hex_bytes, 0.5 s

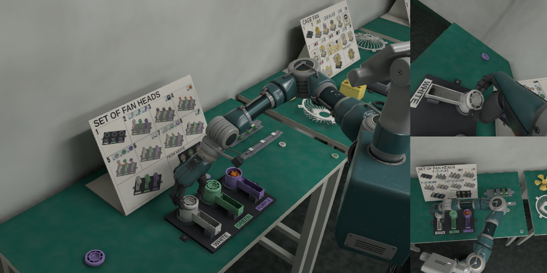R 25 956 1047, -1 100 1, -83 0 -56, 45, tips 15 14 125, 24 75 125, 6 74 126, -11 43 56, -22 42 51. Base. Camera 1035, 4 57 82, 100 -7 0

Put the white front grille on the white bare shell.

7FB7FE823800800800AC87FC77980B80B824808800837815800800800800800800800800800
